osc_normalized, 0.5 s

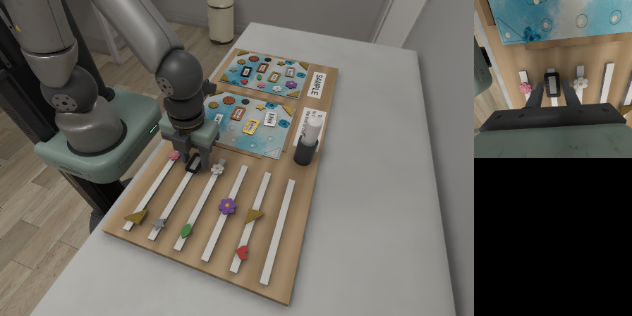R 382 -37 39, 0 0 -100, 100 -1 0, 39. Camera 592 -349 503, -21 59 -78, 94 34 1

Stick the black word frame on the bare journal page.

[-0.005, 0.013, 0.043, 0.001, 0.003, 0.016, 0.58]
